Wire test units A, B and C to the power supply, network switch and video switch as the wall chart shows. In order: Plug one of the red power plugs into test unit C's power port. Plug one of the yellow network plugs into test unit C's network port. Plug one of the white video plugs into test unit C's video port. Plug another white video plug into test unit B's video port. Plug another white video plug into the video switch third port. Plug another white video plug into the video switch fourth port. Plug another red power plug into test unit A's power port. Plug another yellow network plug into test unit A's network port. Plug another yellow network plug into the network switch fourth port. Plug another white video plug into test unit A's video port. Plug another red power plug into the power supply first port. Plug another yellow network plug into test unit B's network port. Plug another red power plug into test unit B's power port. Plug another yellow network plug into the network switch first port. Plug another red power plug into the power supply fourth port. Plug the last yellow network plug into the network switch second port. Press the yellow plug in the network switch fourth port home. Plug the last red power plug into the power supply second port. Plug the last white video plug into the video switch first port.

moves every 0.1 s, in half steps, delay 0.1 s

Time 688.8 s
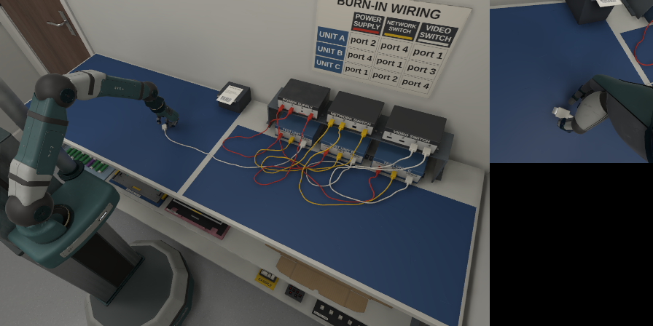C552 R383730495448583518585553505022t515521624i515573625m506543573e353621417

R503474464546508477500i500499500
R497496448563508467500
R496510446569508465500
R499520449566510466500i500499500
R499524453562508469500
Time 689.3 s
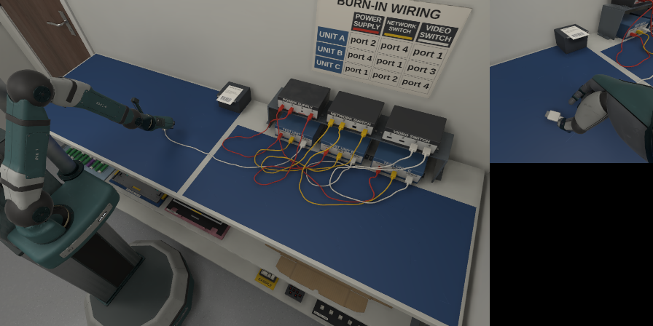C552 R384727484473571565596520518022t515521624i515573625m506543574e349609405

R498524457557506471500
R497518468542506480500
R500510487519502491500
hold
R500502500
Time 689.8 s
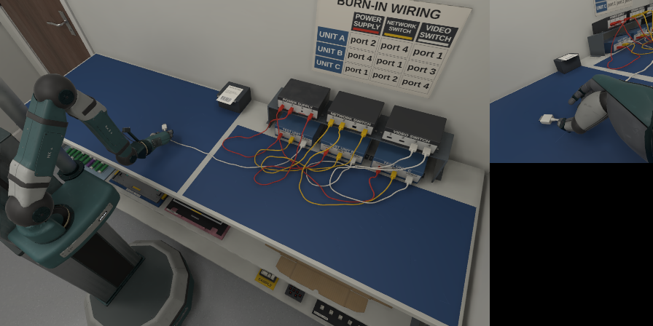C552 R384729479485552584598499518022t515521624i515573625m506543574e355618413

hold
hold
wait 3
R492506527500496500500
R485512552502492501500
R482520560500490500500
